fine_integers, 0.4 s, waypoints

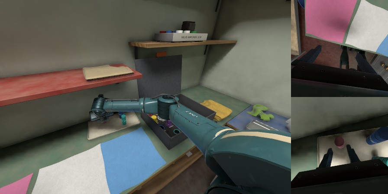R 661 -99 57, 57 -4 -82, -7 -100 1, 45. L 330 269 210, 0 0 -100, 0 -100 0, 110. Base. Head -33 30. Camera 105 -49 497, 73 -47 -50, -55 -84 0
66134,-9887,5724,29695,-966,9345,4459,33003,26920,20981,31414,24,13,11000,0,0,0,-5774,5237

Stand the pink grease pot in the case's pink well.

69211,-10633,4614,29690,-980,9349,4459,33007,26917,20980,31414,23,12,11000,-4,-2,0,-5765,5262
